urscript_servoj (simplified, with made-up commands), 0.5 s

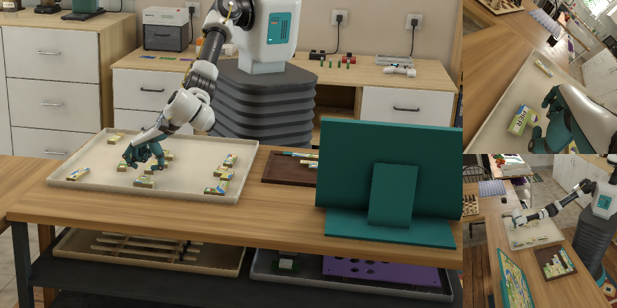R joints 44 32 53 -11 -108 104, 439 -606 37, 0 0 -100, -64 -76 0, 23, tips 16 21 106, 16 73 108, 7 44 74, -10 40 66, -21 39 60. Torso joints 282. Base. Camera 2012 -1125 708, -84 42 -35, 43 90 3
servoj([0.7599, 0.5652, 0.9300, -0.1971, -1.8777, 1.8091])
rq_move(194)
set_thumb([0.016, 0.021, 0.106])
set_index([0.016, 0.073, 0.108])
set_middle([0.007, 0.044, 0.074])
set_ring([-0.010, 0.040, 0.066])
set_little([-0.021, 0.039, 0.060])
set_torso([0.282])
set_base([0.000, 0.000, 0.0000])

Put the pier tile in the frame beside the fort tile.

servoj([0.7434, 0.5558, 0.8640, -0.1918, -1.8016, 1.8389])
set_little([-0.021, 0.039, 0.059])
set_base([0.000, 0.000, -0.0002])
